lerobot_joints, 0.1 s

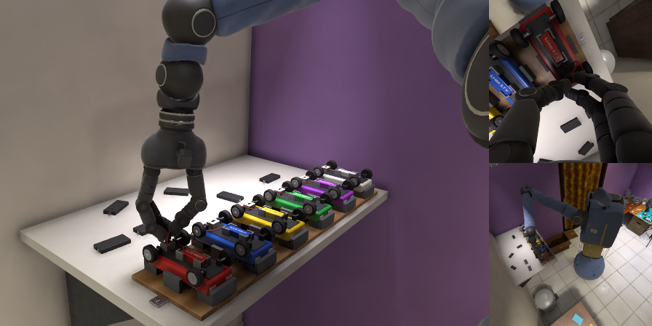R joints 13 111 -24 130 -62 12 110, 462 -570 889, 8 11 -99, 96 27 10, 0, tips 0 -9 175, 15 14 178, -15 -1 174. Torso joints 589. Base. Camera 356 109 1231, -4 -95 -31, -100 3 3
{"j1.pos": 13.4, "j2.pos": 111.5, "j3.pos": -23.9, "j4.pos": 130.0, "j5.pos": -62.0, "j6.pos": 12.2, "j7.pos": 110.4, "grip.pos": 0, "thumb_x.pos": 0.0, "thumb_y.pos": -9.3, "thumb_z.pos": 175.1, "index_x.pos": 15.2, "index_y.pos": 13.6, "index_z.pos": 177.9, "middle_x.pos": -15.2, "middle_y.pos": -0.8, "middle_z.pos": 173.5, "t1.pos": 589.0, "forward.pos": 0.0, "left.pos": 0.0, "turn_left.pos": 0.0}

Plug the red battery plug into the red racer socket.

{"j1.pos": 12.9, "j2.pos": 111.1, "j3.pos": -23.5, "j4.pos": 129.4, "j5.pos": -62.2, "j6.pos": 12.0, "j7.pos": 110.0, "grip.pos": 0, "thumb_x.pos": 0.0, "thumb_y.pos": 17.2, "thumb_z.pos": 160.4, "index_x.pos": 15.2, "index_y.pos": -18.8, "index_z.pos": 160.5, "middle_x.pos": -15.2, "middle_y.pos": -15.6, "middle_z.pos": 165.2, "t1.pos": 588.9, "forward.pos": 0.0, "left.pos": 0.0, "turn_left.pos": 0.0}
